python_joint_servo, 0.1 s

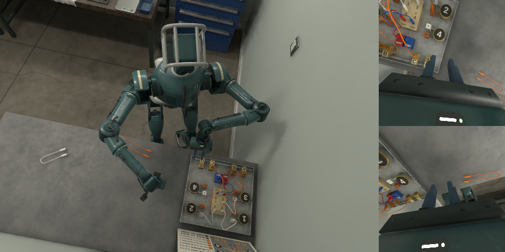R joints 106 34 -109 71 120 -93 64, 520 -210 990, -23 15 -96, -52 -86 -1, 27. L joints 104 27 -92 114 78 -80 71, 450 24 1018, 42 -14 -90, -31 -95 0, 30. Torso joints 363. Base. Camera 753 -244 2203, -37 20 -91, 22 97 12
right.servo_j([1.853, 0.602, -1.897, 1.231, 2.098, -1.615, 1.119])
right.gripper.move(0.027)
left.servo_j([1.821, 0.469, -1.613, 1.995, 1.368, -1.388, 1.243])
left.gripper.move(0.030)
torso.move(0.363)
base.move(0.000, 0.000, 0.000)

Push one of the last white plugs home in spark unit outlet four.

right.servo_j([1.836, 0.650, -1.885, 1.228, 2.159, -1.637, 1.191])
left.servo_j([1.812, 0.428, -1.611, 1.993, 1.340, -1.378, 1.263])
